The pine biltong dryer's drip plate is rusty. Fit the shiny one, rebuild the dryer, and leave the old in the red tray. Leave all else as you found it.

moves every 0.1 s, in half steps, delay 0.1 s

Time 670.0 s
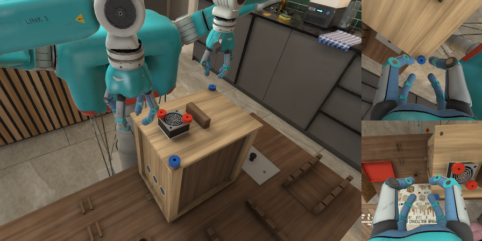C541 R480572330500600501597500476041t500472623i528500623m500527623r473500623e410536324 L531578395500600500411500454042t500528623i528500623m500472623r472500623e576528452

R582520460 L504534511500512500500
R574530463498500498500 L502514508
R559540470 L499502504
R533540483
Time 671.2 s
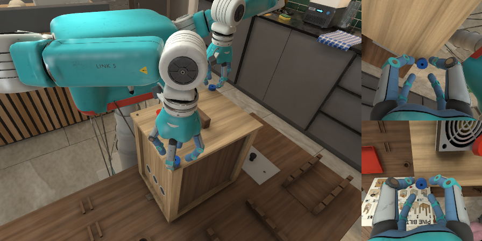C541 R502585318500600500597500476041t500472623i528500623m500527623r473500623e431544330 L532587397500600500407500462042t500528623i528500623m500472623r472500623e579533453

R496522503 L498524502
R496520503 L498520502e500500500
R498510502 L498512502e500498500
R498500502
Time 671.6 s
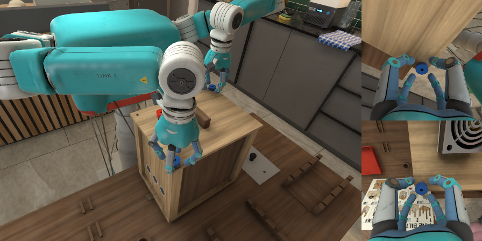C541 R502591319500600500597500476041t500472623i528500623m500527623r473500623e430546328 L532592397500600500407500462042t500528623i528500623m500472623r472500623e579533453

hold
hold
Rt500504500i496500500m500496500r504500500 Lt500496500i497500500m500503500r503500500
Rt500511500i489500500m500490500r510500500 Lt500489500i489500500m500511500r511500500
Rt500504498i493500498m500494498r506500498 Lt500496498i494500498m500506498r506500498
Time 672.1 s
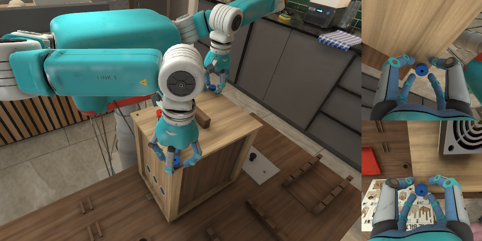C541 R502591319500600500597500476038t500474623i526500623m500525623r475500623e430546328 L532592397500600500407500462039t500526623i527500623m500473623r474500623e579533452

Rt500502500i498500500m500498500r502500500 Lt500498500i498500500m500502500r502500500
Rt500501500i499500500m500499500r501500500 Lt500496500i496500500m500504500r504500500
Rt500508498i490500497m500490497r510500497 Lt500497501i498500501m500502501r502500501
Rt500514494i481500491m500481491r520500491 Lt500496501i496500501m500504501r504500501
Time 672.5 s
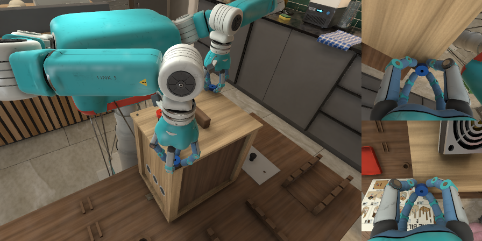C541 R502591319500600500597500476028t500480623i521500623m500521623r479500623e430546328 L532592397500600500407500462026t500519623i520500623m500480623r480500623e579533452

Rt500515492i478500488m500477487r523500487 Lt500498499i496500499m500504499r504500499
Rt500508496i487500493m500485492r515500492 Lt500493496i491500495m500510495r510500495
Ri488500494 Lt500490494i487500492m500514492r515500492
R498496502500492500500m500485493 L498498500500492500500t500490495i487500493m500515492r515500492
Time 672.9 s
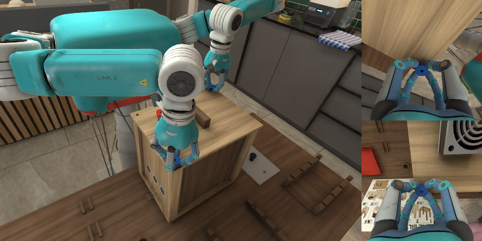C541 R502591319500600500597500476021t500484621i516500621m500518622r482500622e430546328 L532592397500600500407500462022t500517622i517500622m500482622r482500623e579534453

R498496502500456500500 L498496500500456500500m500514493
R500496502500420500500 L498496500498416500500
R500496502500402502500 L498496500498396500500
R500496502500400502500t500509496i487500493m500484492r517500492 L498496500500392500500t500489495i486500493m500516492r517500491e491480506
